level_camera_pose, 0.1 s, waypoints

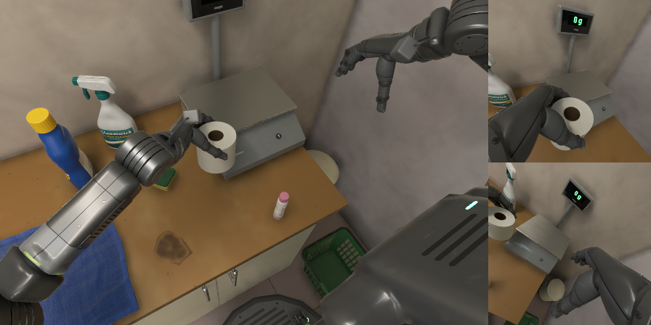R 253 401 459, 0 100 0, -50 0 87, 96, tips 15 -12 123, 21 106 124, 4 106 125, -13 107 122, -28 104 102. L -40 538 426, 66 71 24, 34 -1 -94, 82, tips 14 2 125, 21 -95 126, 4 -94 126, -13 -93 122, -27 -93 107. Camera 738, 4 83 56, 100 -5 0
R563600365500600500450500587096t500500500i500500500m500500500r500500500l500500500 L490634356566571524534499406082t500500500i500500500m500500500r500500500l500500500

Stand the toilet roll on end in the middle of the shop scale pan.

L494632376565571527539500408067t500491501i500505501m500505500r500505500l500501501
